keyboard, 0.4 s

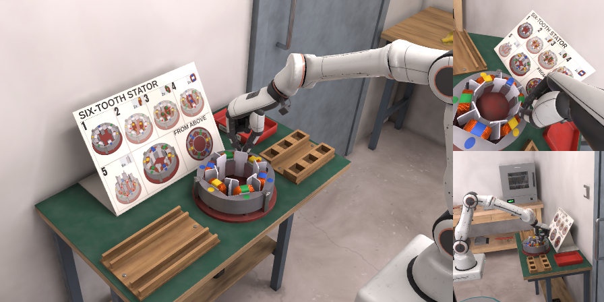R 85 858 1138, 0 100 -2, -96 1 29, 0, tips 29 56 177, 30 75 177, 8 57 91, -14 53 84, -30 54 77. Base. Camera 961, 3 61 79, 100 -4 0

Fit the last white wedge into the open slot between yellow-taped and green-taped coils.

> f5 w1 thumb -3 -8 2 index 0 8 3
